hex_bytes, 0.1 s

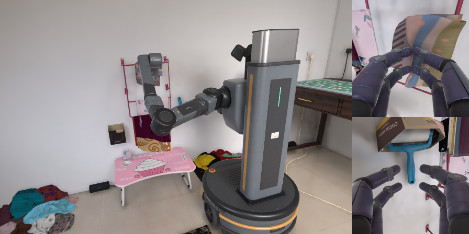R 90 427 1580, -75 20 63, -65 -4 -76, 39, tips 22 -29 176, 22 29 176, -22 30 176, -22 -29 176. L -189 151 1440, -26 39 88, -11 -92 38, 0, tips 22 13 176, 22 -5 175, -22 -6 176, -22 11 176. Camera 1102, -2 32 95, 100 5 0

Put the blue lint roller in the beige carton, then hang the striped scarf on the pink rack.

8007FF800800800800BD18008008008008008008008008008008008007F87E982B800800800FFF800800800800800800800800800800800800
